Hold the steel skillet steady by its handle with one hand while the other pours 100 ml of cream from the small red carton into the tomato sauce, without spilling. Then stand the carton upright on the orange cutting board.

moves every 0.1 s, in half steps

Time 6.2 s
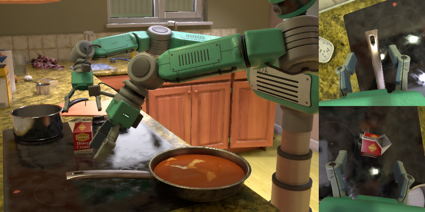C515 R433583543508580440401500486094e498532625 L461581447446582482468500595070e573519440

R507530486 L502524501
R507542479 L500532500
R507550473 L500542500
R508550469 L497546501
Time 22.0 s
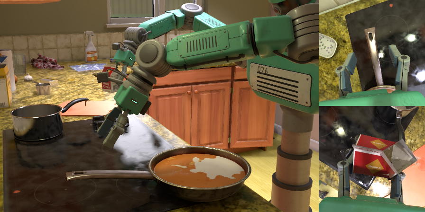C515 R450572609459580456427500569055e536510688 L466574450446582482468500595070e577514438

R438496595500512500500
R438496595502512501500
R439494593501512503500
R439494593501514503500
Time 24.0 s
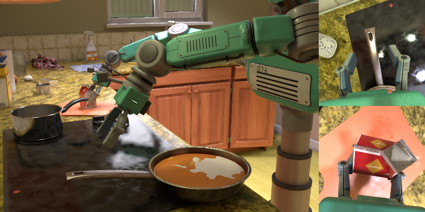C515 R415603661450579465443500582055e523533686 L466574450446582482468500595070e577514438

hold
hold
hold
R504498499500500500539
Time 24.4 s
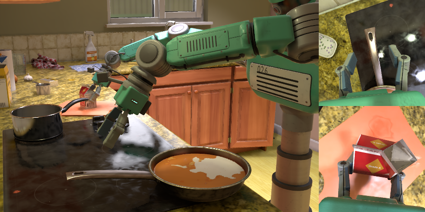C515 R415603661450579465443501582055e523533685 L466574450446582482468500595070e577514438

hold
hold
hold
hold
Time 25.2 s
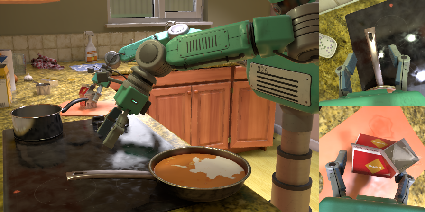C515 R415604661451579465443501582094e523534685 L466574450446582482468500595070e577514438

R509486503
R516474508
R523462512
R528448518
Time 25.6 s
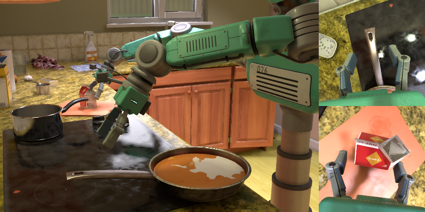C515 R418599663450579465443501582094e526532688 L466574450446582482468500595070e577514438

R529434527e525482519
R527424532e525486519
R522418535e523486514
R518422534e512490508
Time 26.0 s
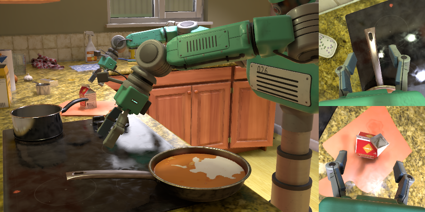C515 R422584671450579465443501582094e533530694 L466574450446582482468500595070e577514438

R513428530
R511444523
R507460515
R506478508
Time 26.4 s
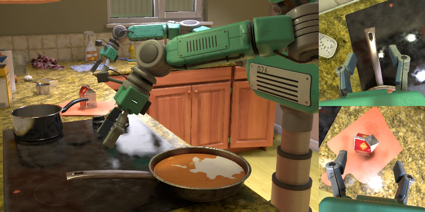C515 R423574675450579465443501582094e536528695 L466574450446582482468500595070e577514438

R506488502
hold
hold
hold
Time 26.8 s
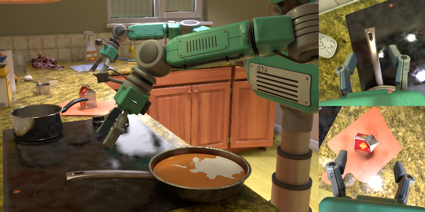C515 R423574676451579465443501582094e536528695 L466574450446582482468500595070e577514438

hold
hold
R506494496
R508494494
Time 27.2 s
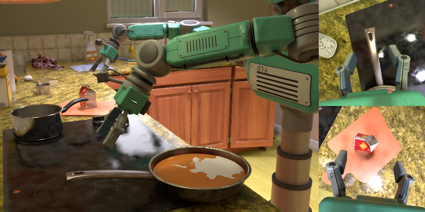C515 R423574675451579465443501582094e536528695 L466574450446582482468500595070e577514438

hold
hold
hold
R505496498
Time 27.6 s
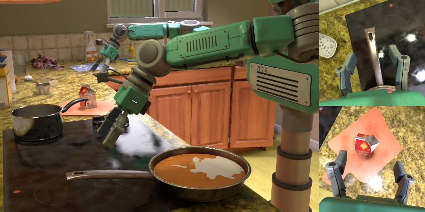C515 R423573675451579465443501582094e536528696 L466574450446582482468500595070e577514438

hold
hold
hold
hold
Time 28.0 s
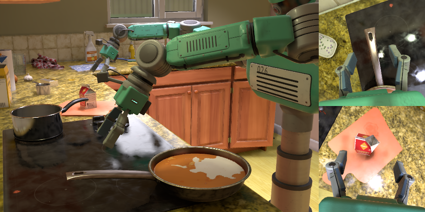C515 R423573675451579465443501582094e536528696 L466574450446582482468500595070e577514438

hold
hold
hold
hold
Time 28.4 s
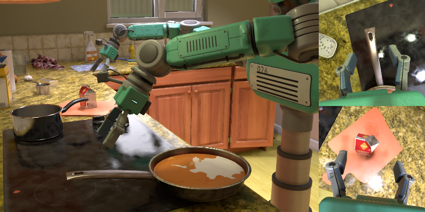C515 R423573675451579465443501582094e536528696 L466574450446582482468500595070e577514438

hold
hold
hold
hold
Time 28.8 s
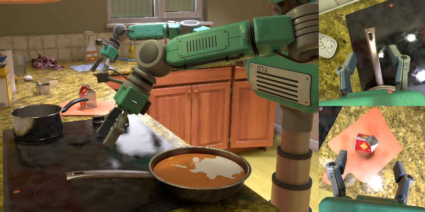C515 R423573675451579465443501582094e536528696 L466574450446582482468500595070e577514438

done
